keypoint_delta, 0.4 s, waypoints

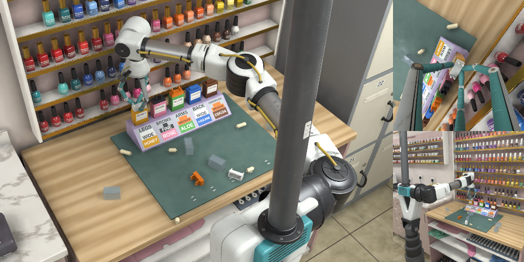R -161 1058 1252, -2 100 2, -52 -2 85, 19, tips 0 -20 196, 6 12 195, -5 13 195. Base. Camera 1192, 2 68 73, 100 -4 0

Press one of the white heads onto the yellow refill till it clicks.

R500473500512500481488499520t500490503i516502504m483501504 B500500500
